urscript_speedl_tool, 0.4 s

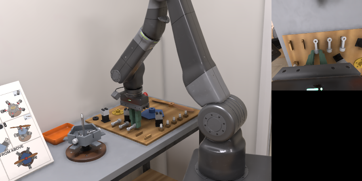R -33 572 1237, 0 100 0, -73 0 68, 16. Base. Camera 1424, -2 33 94, 100 6 0

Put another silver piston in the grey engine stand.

speedl(in_tool([0.061, -0.008, -0.091, 0.01, 0.00, 0.42]), a=5)
rq_move(255)
set_base([0.000, 0.000, 0.000])
